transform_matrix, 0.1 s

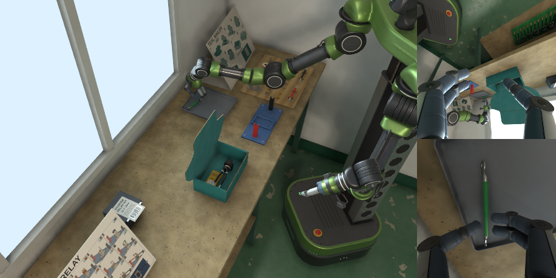R 711 -475 835, -6 7 -100, -68 73 9, 15, tips 0 -17 129, 12 15 130, -12 16 130. L 423 329 1041, 21 -47 -85, 96 26 9, 59, tips 0 38 146, 12 -37 146, -12 -38 147. Base. Camera 972 1053 2243, -14 -65 -75, -98 21 0
right matrix: -0.734 -0.677 -0.057 0.711 -0.679 0.730 0.070 -0.475 -0.006 0.090 -0.996 0.835; gripper: 0.015; thumb: 0.000 -0.017 0.129; index: 0.012 0.015 0.130; middle: -0.012 0.016 0.130
left matrix: -0.183 0.960 0.211 0.423 0.840 0.264 -0.475 0.329 -0.512 0.090 -0.855 1.041; gripper: 0.059; thumb: 0.000 0.038 0.146; index: 0.012 -0.037 0.146; middle: -0.012 -0.038 0.147
base: 0.000 0.000 0.000

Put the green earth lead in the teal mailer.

right matrix: -0.768 -0.636 -0.067 0.708 -0.640 0.763 0.094 -0.474 -0.009 0.115 -0.993 0.824; gripper: 0.021; thumb: 0.000 -0.019 0.129; index: 0.012 0.018 0.131; middle: -0.012 0.018 0.130
left matrix: -0.183 0.960 0.211 0.423 0.839 0.264 -0.476 0.329 -0.513 0.090 -0.854 1.041; thumb: 0.000 0.039 0.146; index: 0.012 -0.037 0.147
